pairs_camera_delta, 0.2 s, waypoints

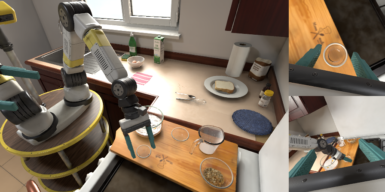R -326 -19 422, 98 12 14, 1 72 -70, 110. L -5 216 628, 27 95 16, -89 31 -35, 78. Camera 660, -4 -80 -60

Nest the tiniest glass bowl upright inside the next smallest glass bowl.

R: position x=+0 y=+0 z=+0 | L: position x=+1 y=+2 z=+1 rotation rx=-0.1 ry=+0.0 rz=+0.0
